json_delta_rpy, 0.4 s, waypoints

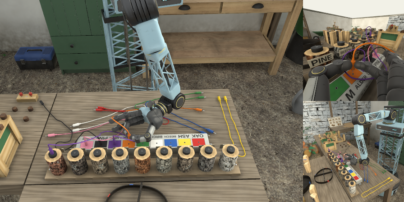R 719 -198 893, 47 -87 -12, -88 -47 -1, 3, tips 0 -15 157, 30 94 176, 0 11 160, -30 95 176. Camera 1418 -291 1751, -70 19 -69, 28 96 -1

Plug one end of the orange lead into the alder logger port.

{"arm": {"position": {"x": 1.0, "y": -3.4, "z": -6.2}, "rotation": {"roll": 0.1, "pitch": 0.4, "yaw": 0.1}, "grip": 0.00, "thumb": {"thumb_x": 0.0, "thumb_y": 19.7, "thumb_z": -12.7}, "index": {"index_x": 0.0, "index_y": -0.3, "index_z": 0.1}, "middle": {"middle_x": 0.0, "middle_y": -32.6, "middle_z": -24.5}, "ring": {"ring_x": 0.0, "ring_y": -0.1, "ring_z": 0.1}}}
